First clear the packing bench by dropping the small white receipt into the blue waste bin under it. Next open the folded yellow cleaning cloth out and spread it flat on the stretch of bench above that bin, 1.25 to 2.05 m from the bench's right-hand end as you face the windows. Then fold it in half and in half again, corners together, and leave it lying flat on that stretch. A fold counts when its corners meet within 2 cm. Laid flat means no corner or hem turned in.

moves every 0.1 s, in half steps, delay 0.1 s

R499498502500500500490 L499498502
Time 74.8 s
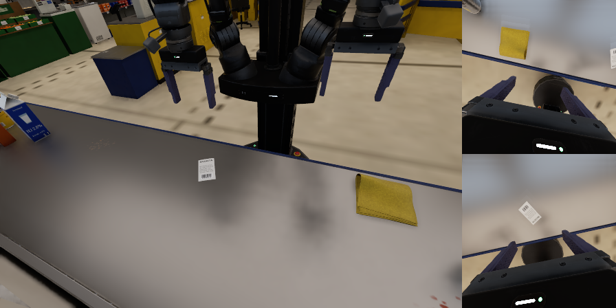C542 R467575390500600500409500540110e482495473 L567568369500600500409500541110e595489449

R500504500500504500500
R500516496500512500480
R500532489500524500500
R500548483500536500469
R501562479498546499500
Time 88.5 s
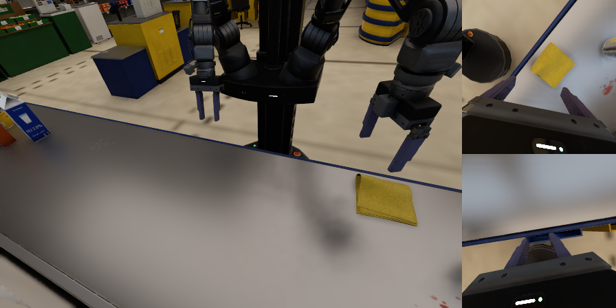C542 R471607419493596473406503535050e477485502 L580593344500600501506501400110e578501424

R467424417447490516500 L517528472498430499500
R469424418447490516500 L518528470498428499500
R470422422447488516500 L517526472497432501500
R469422428451490516500 L514524475499438502500
R472436444461492513500 L512520481500450500500
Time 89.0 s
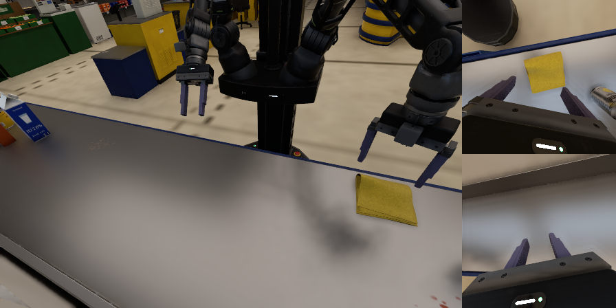C542 R461585394486567427402503521050e492484504 L585602335500600500572500431110e574510416

R480456462470494510500 L507512488498466499500
R488474481481498506500 L502504494498480499500
R493488495 L500500500
R497496501
hold
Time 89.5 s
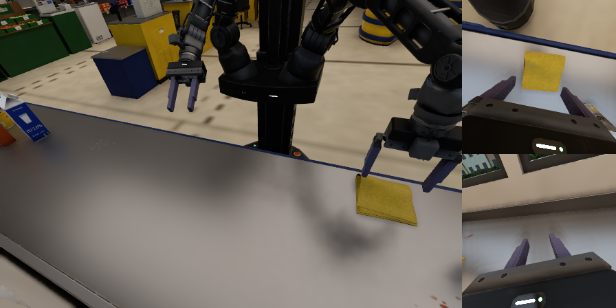C542 R457575384486547413401500516050e503487495 L587605331500600500589500455110e573515412

L499498502500500500500
hold
hold
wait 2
L499494504
hold
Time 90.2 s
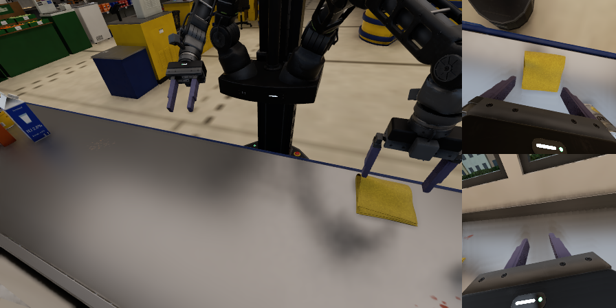C542 R457575384486547413401500516050e504487495 L587605331500600500589500455110e573515412

L499496504
hold
hold
L499520497500500500481
L497544492500498500461
L493564489
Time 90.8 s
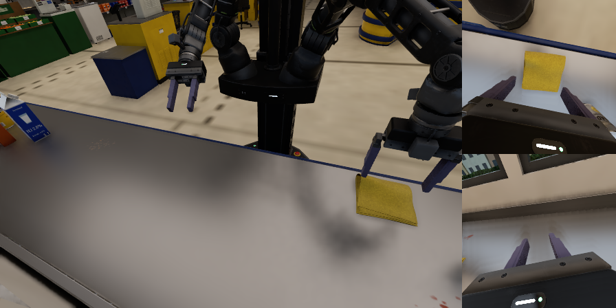C542 R457575384486547413401500516050e504487495 L587607331500600500589500455110e573516411

L492572488498498499460
L493564489498498499500
L497548492
L497530497
L499516502
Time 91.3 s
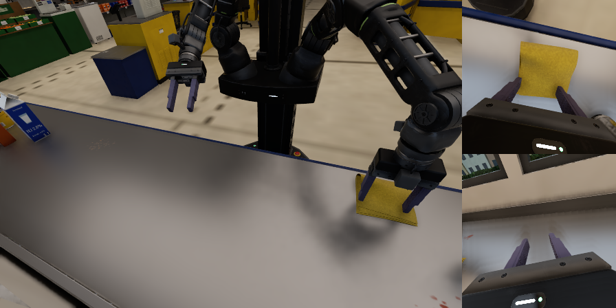C542 R457575384486547413401500516050e504487495 L585624328500600500590500457080e571526406

hold
hold
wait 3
L499504502
hold
L499504504500500500490
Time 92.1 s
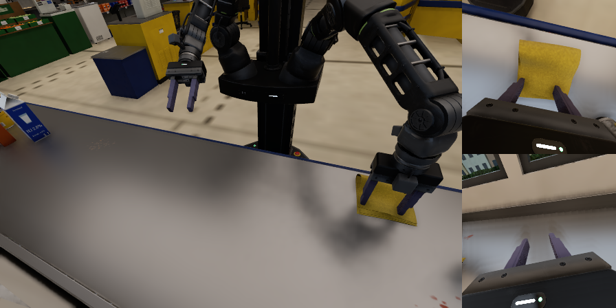C542 R457575384486547413401500516050e504487495 L585626328500600500590500457070e571527405

L499504502
L497504501500500500490
L497504501
L498502499
L498504499500500500490
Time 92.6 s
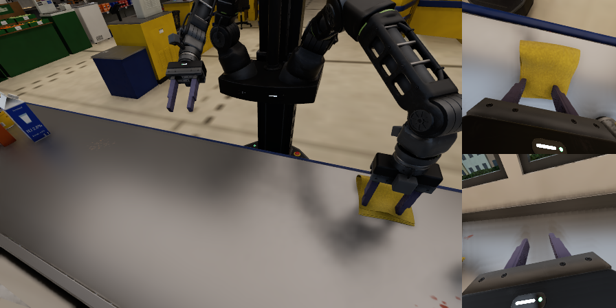C542 R457575384486547413401500516050e504487495 L585626327500600500590500457061e571527405

L498504499500500500490
L497502501500498500490
L497504501500500500490
L497504501500500500490
L498504499500500500490
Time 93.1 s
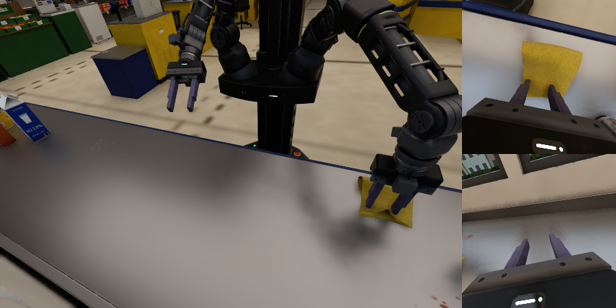C542 R457575384486547413401500516050e504487495 L585626327500600500590500457040e571528405

L498504499500500500490
L497504501499500502490
L497504501500500500490
L499504502500500500490
L499502502502500501490
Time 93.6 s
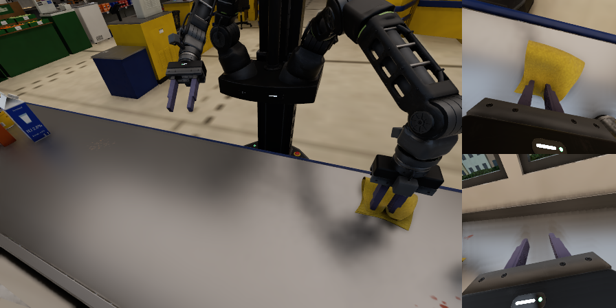C542 R457575384486547413401500516050e504487495 L585626326501600500590499457025e571528404

L499504502502500501490
L499504504500502500490
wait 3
L499500504
L499498504
L499498502
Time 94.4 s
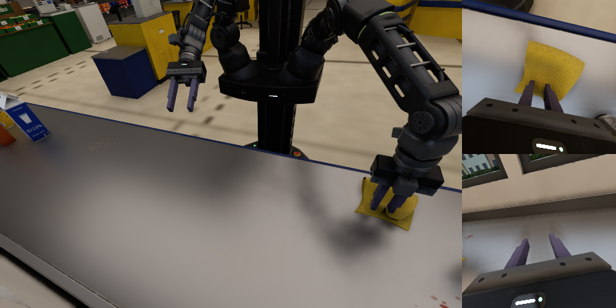C542 R457575384486547413401500516050e504487495 L585626326500600500590500457024e571528404

L497496501
L498496499
L498494499
hold
L498494499
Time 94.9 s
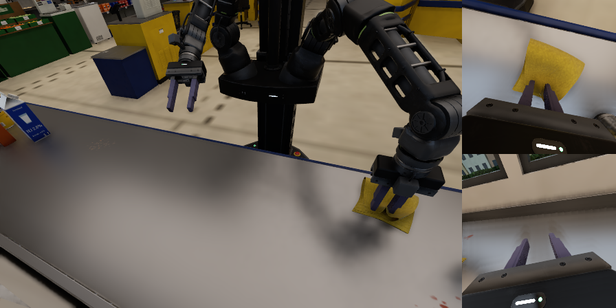C542 R457575384486547413401500516050e504487495 L584625325500600500590500457024e571529404

hold
L499496502
hold
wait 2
L500486506
L502472511
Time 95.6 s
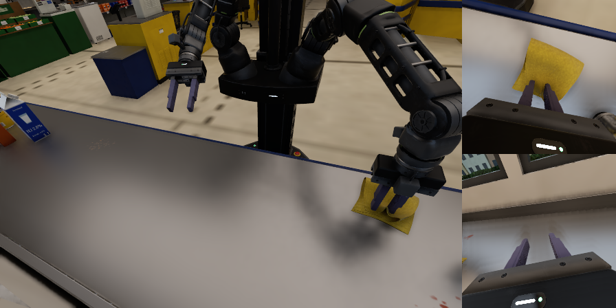C542 R457575384486547413401500516050e504487495 L584624325500600500590500457024e571529404

L503458516
L502450518
L503454516
L501468513
L501484509
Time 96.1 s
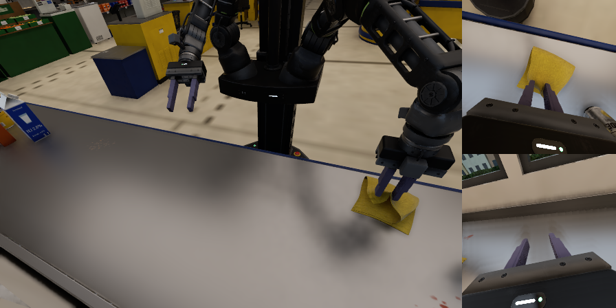C542 R457575384486547413401500516050e504487495 L585614328500600500590500457024e571521408

hold
L499496502
hold
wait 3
L499492504
L498484506497500501500
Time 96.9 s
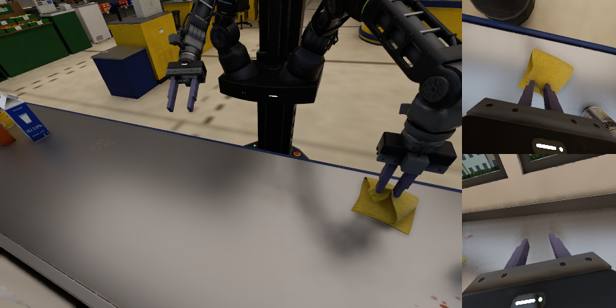C542 R457575384486547413401500516050e504487495 L585612329500600500590500457024e572520409

L499472508
L498464512497502501500
L491454512495504502500
L484446509494506504500
L474438505492506503500
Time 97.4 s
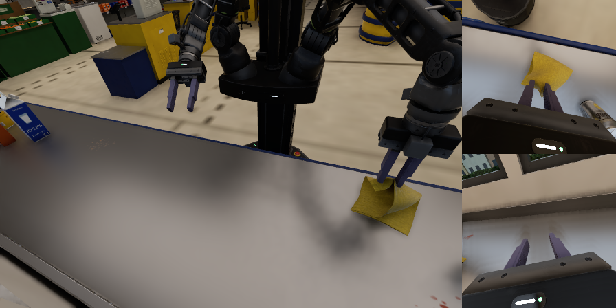C542 R457575384486547413401500516050e504487495 L584603331498600496589500455024e572513413

L465434502490506503500
L453430495489508502500
L444430489489508502500
L434432483486508503500
L423436477486510503500
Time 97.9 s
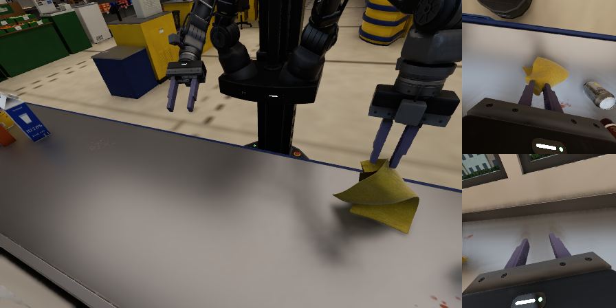C542 R457575384486547413401500516050e504487495 L571585329495599486586497449024e571505421

L418438473484510503500
L414440472483510504500
L413440476483510504500
L413442480486510503500
L411448487487510501493
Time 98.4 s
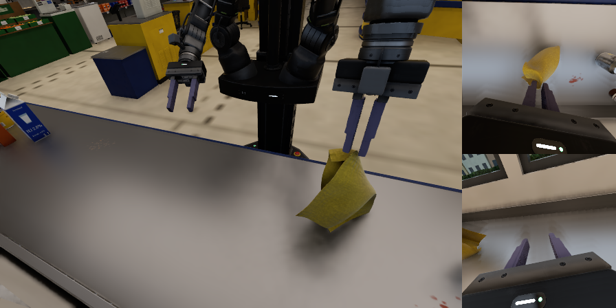C542 R457575384486547413401500516050e504487495 L548569322490596473580492441014e565503424

L416456496489510502486
L448474502
hold
hold
L501498503
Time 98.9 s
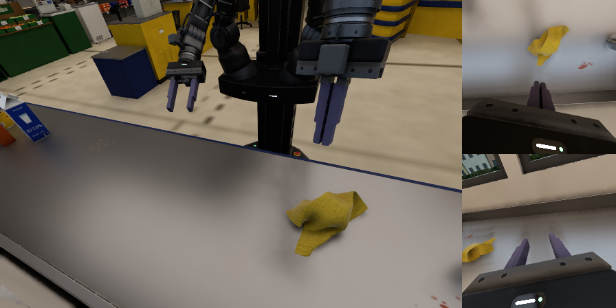C542 R457575384486547413401500516050e504487495 L534561320488594468577489438000e560504425

hold
hold
hold
hold
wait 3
L505506504500500500524
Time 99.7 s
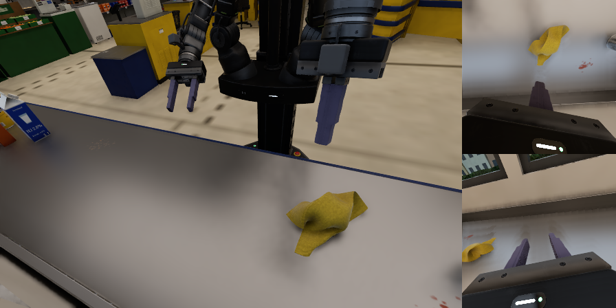C542 R457575384486547413401500516050e504487495 L534561320488594468577489438000e560504425

L512516507500498500540
L522528510502498501540
L528538511502498501540
L534544511502496501540
L536546513504496501540
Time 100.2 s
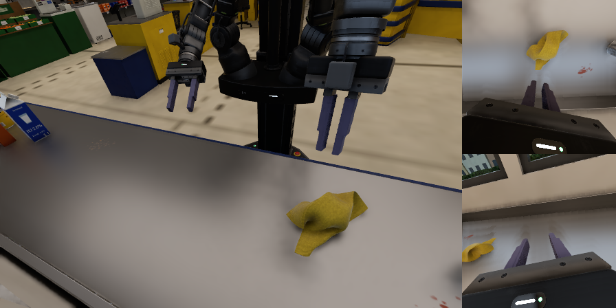C542 R457575384486547413401500516050e504487495 L539569322488594469579490439021e562502426

L536548513504496501540
L534548513502496501540
L534544513502496501540
L531540514504498501540
L524530511502498501540
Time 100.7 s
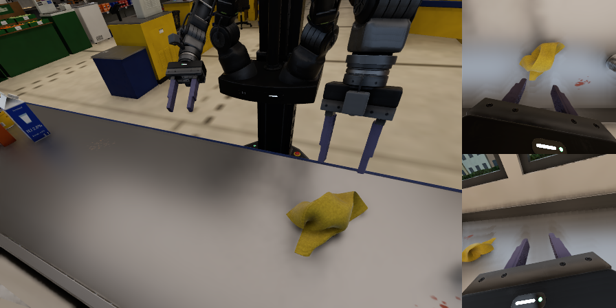C542 R457575384486547413401500516050e504487495 L548581324488595471581492441061e566501427

L514520508500498500540
L507508505
hold
hold
hold
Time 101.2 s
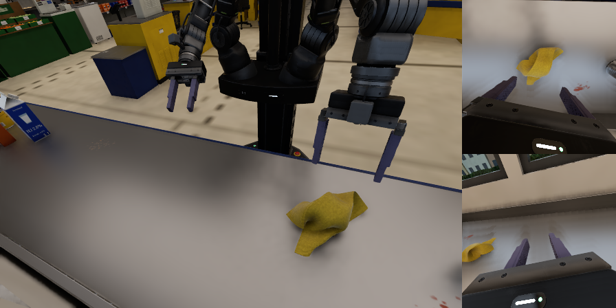C542 R457575384486547413401500516050e504487495 L552586326488595472581493442110e567500427

L491510501504498500481
L479526499507496498463
L465544495512492496500
L457554494515490495460
L455558494515488495460
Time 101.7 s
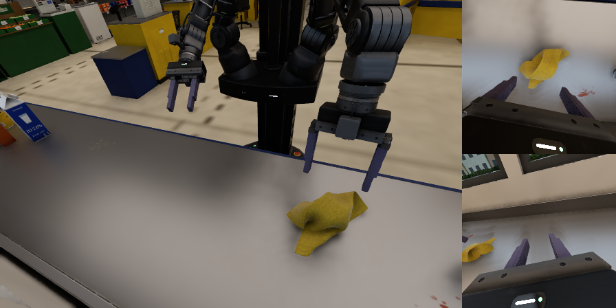C542 R457575384486547413401500516050e504487495 L546593325491597478584496446101e563505423

L455556494514488497460
L461556496514490497463
L469554497511494498500
L480548497507496498500
L492542499
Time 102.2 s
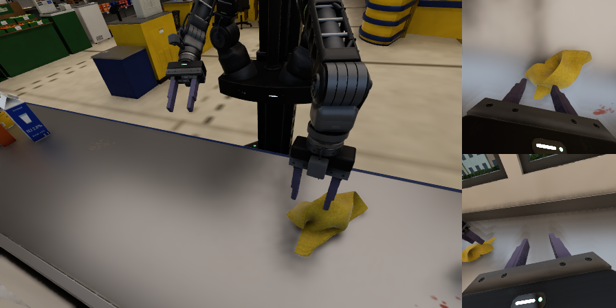C542 R457575384486547413401500516050e504487495 L536609323496599490588499453056e554523412

L498540499
L500538500
L500530500
L499522502
L499510502
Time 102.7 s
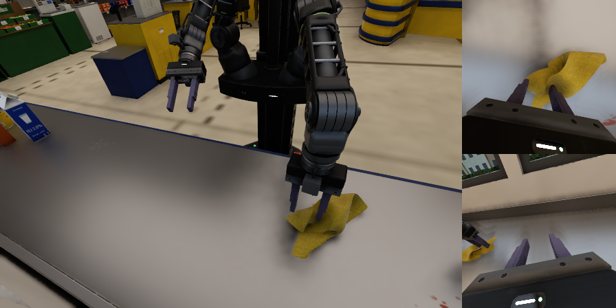C542 R457575384486547413401500516050e504487495 L535620322496600491588499453050e552529409

hold
hold
hold
hold
L503504499500500500494
L504510495500500500480
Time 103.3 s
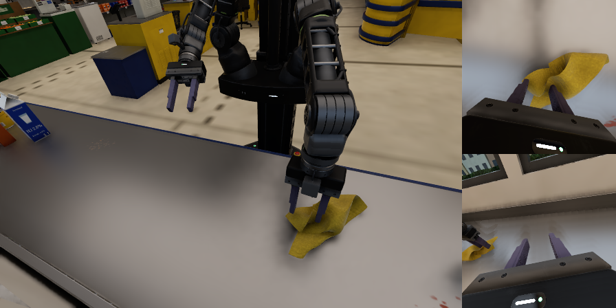C542 R457575384486547413401500516050e504487495 L535621322496599491588499453050e552530409

L504510495
L503506499
hold
hold
L502498501497500501490
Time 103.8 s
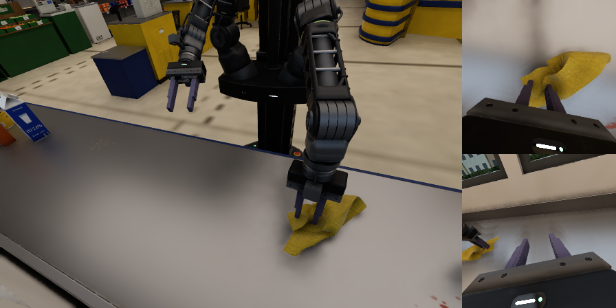C542 R457575384486547413401500516050e504487495 L536623321496600491588499453030e553532408

L502498501498500499490
L501498503500500500490
L501500503500500500490
L501500503500500500494
L499498502500500500495
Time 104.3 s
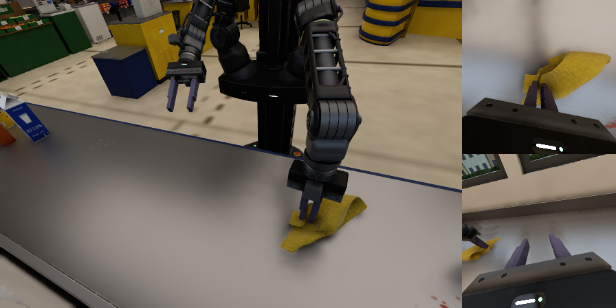C542 R457575384486547413401500516050e504487495 L536623321496599490588499453008e553532408

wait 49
L501500503
hold
hold
L501494503
L502486505
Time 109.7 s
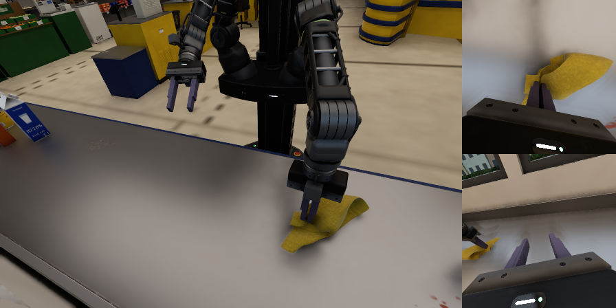C542 R457575384486547413401500516050e504487495 L536623321496599490588499453005e553532408

L504474506497502501500
L503464508
L505452510497502501500
L507444511496502500500
L504434512496504500500
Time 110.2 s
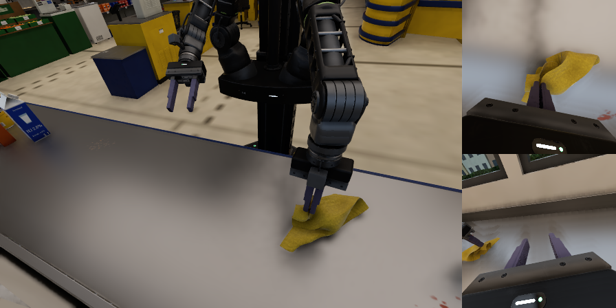C542 R457575384486547413401500516050e504487495 L538614322495599488588499452003e554525411

L501426513495504502500
L493420512493506502500
L485418511491506501500
L476418512489508500500
L468418511489510500500
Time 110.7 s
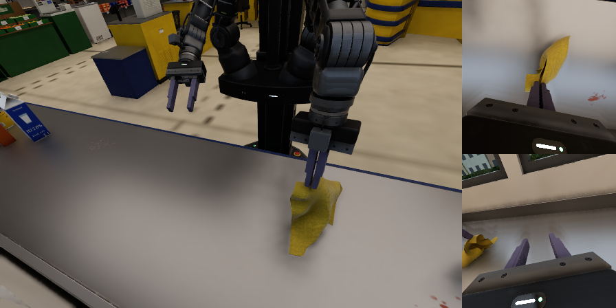C542 R457575384486547413401500516050e504487495 L536593325492598481585497448003e556512419

L458416510487510501500
L449418511487510501500
L442422512487512499500
L435428514487514499500
L430434516487514499500
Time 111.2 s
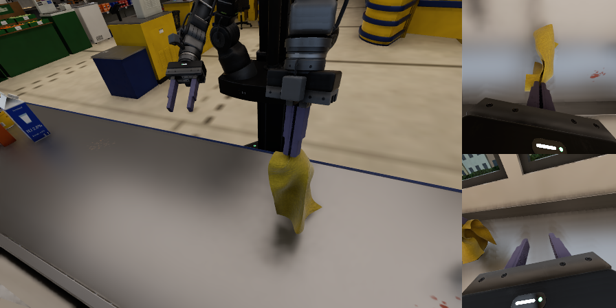C542 R457575384486547413401500516050e504487495 L522571328489595470579490439003e554504428

L426438519489514500500
L422446524492514499500
L418452529494514500500
L416460530494514498500
L418464531494514498500
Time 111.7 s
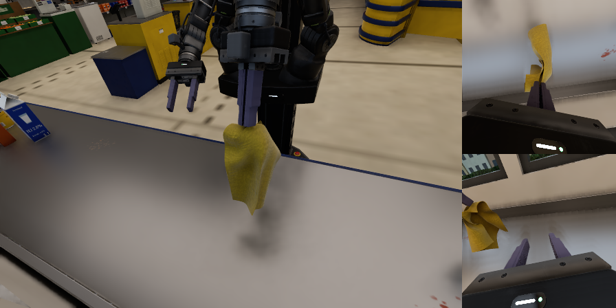C542 R457575384486547413401500516050e504487495 L500556333486592464570484431003e549503433

L427472530496512499500
L437474525499510497500
L450480519499508497500
L459486517498508499500
L472488513497506501500
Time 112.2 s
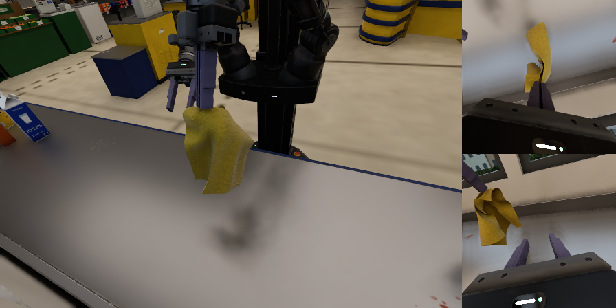C542 R457575384486547413401501516050e504487495 L482550340485592463562480424003e540509432

L483490511
L493494506500502500500
L499498504
hold
hold
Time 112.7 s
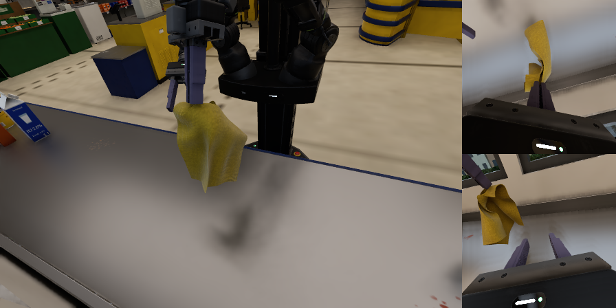C542 R457575384486547413401501516050e504487495 L479548341484591463560480423003e538512431

hold
L502498501
hold
hold
hold
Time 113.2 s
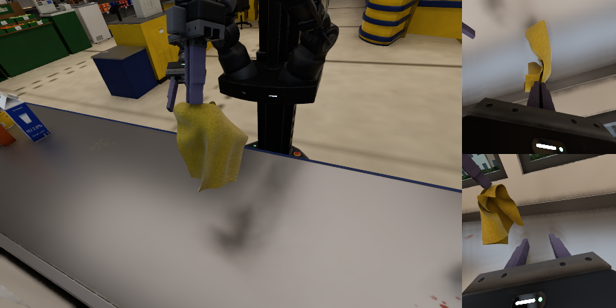C542 R457575384486547413401501516050e504487495 L479548341483591463561480423003e538512431

hold
hold
hold
hold
hold
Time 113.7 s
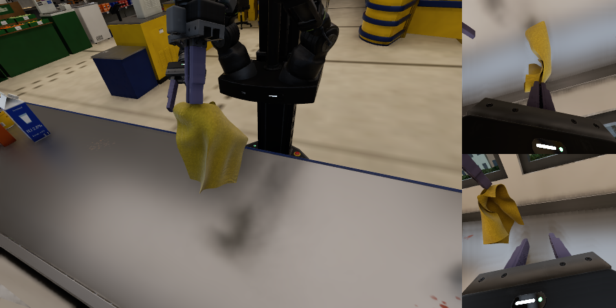C542 R457575384486547413401501516050e504487495 L479548341483591463560480423003e538512431

hold
hold
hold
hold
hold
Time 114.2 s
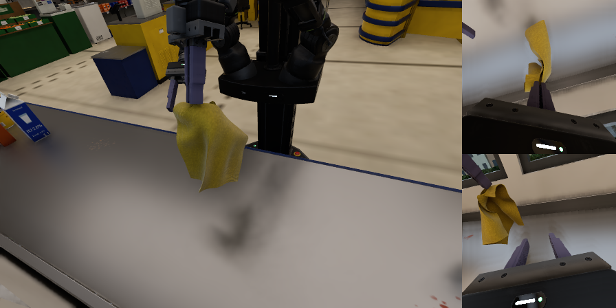C542 R457575384486547413401501516050e504487495 L479548341483591463561480423003e538512431

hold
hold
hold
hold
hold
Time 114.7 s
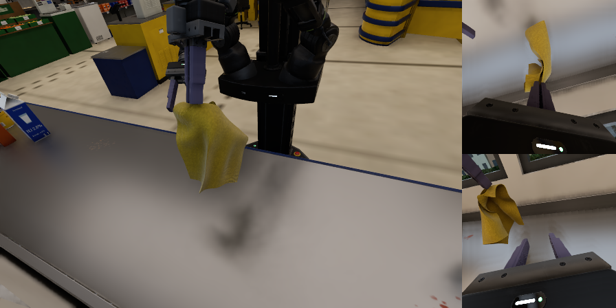C542 R457575384486547413401501516050e504487495 L479548341483591463560480423003e538512431

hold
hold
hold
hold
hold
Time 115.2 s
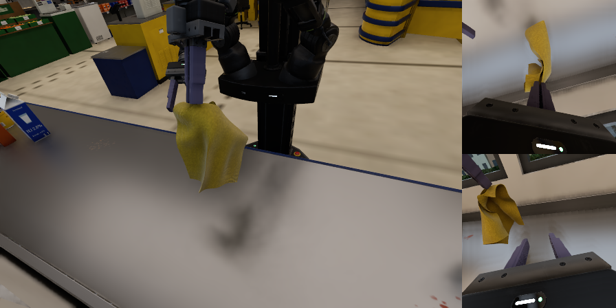C542 R457575384486547413401501516050e504487495 L479548341483591463560480423003e538512431

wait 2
R502498501 L500496504498504499500
R503500497497498501500 L500496504498508499500
R506502496496496500500 L500492506497514501500
R507504492494496500500 L500490506497520501500
R509502488491494501500 L500488511498526499500
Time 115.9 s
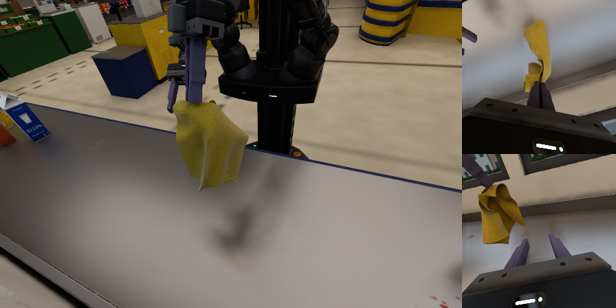C542 R457576383487545412401501515050e504487493 L478547342480591463554479419003e539510432

R509504486491492501500 L498488512498530499500
R511504483489492500500 L498484512496536500495
R513506482489490500500 L499482515496540500500
R513506482487490501500 L499480515496542500500
R513506482487490501503 L499482515496542500500
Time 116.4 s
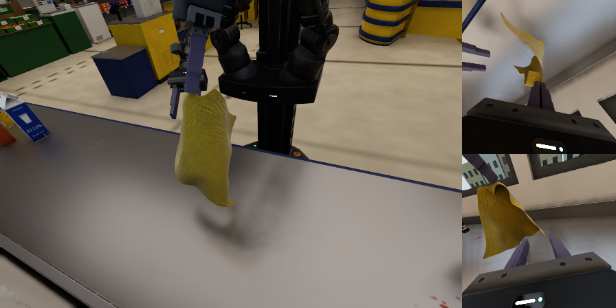C542 R460577378494537407400501507050e505490485 L478543345469590468525476406002e545505433

R513506482487490499500 L498484516496542500500
R513506482487490499500 L498482516496540500500
R511506483489490502500 L497484514496538500500
R509504486491492501500 L499486513496534499500
R510504491492494499500 L499488513498528499500
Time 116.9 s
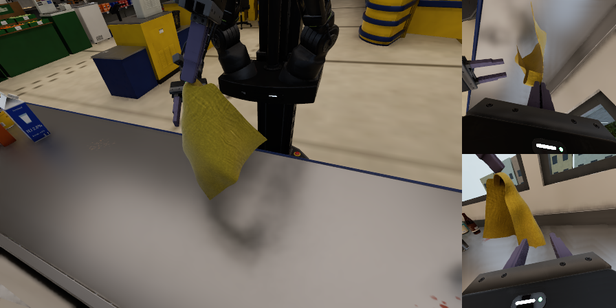C542 R463580373503526403400501498053e503496474 L477539348459589478488471405002e549505430

R509502493494494500500 L499492513498522499500e509510482
R505500493496496500500 L501498509498516499500e519508479
R503500497496498500500 L502496507497510501500e523506479
R502500501 L500494504
L501494503
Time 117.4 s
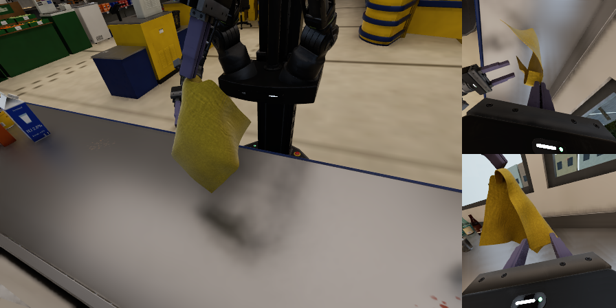C542 R465580370506521402400501494053e502499469 L476538350456588483473469409002e553507426

hold
hold
R502498501
hold
hold
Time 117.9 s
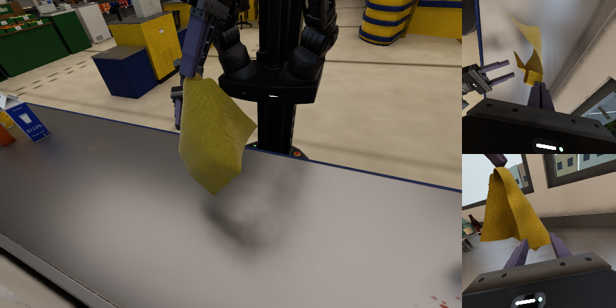C542 R465580370506521402400501494053e502499469 L476538350456588483473469409002e553507425

hold
hold
hold
hold
hold
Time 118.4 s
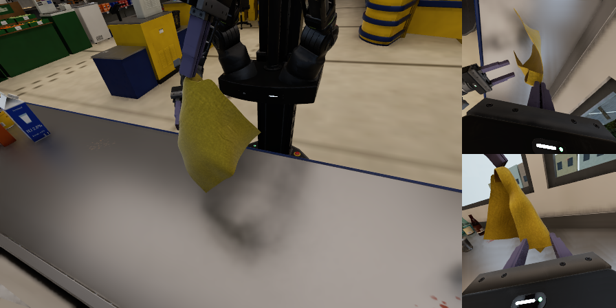C542 R465580370506521402400501494053e502499469 L476538350456588483473469409002e553507425

hold
hold
hold
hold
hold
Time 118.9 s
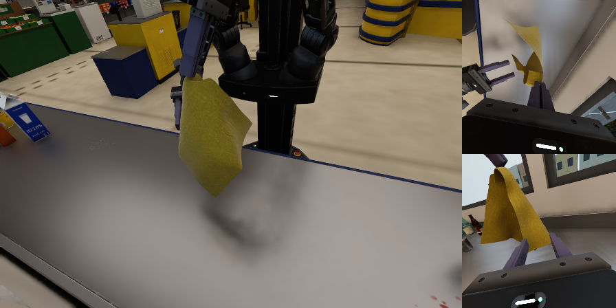C542 R465580370506521402400501494053e502499469 L476538350456588483473469409002e553507425

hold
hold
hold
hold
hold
